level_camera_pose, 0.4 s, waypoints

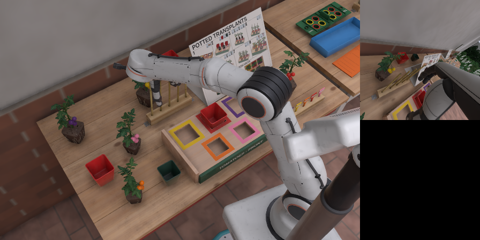R -44 1055 887, 11 99 -3, 43 -2 90, 107, tips 22 3 177, 34 131 178, 9 131 178, -14 57 94, -30 55 85. Base. Camera 2119, 0 82 58, 100 0 0
R489764472511599497543498590107t500500500i500500500m500500500r500500500l500500500 B500500500

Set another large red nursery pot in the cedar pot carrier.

R456758453511599499514500599107i500499500m500501500
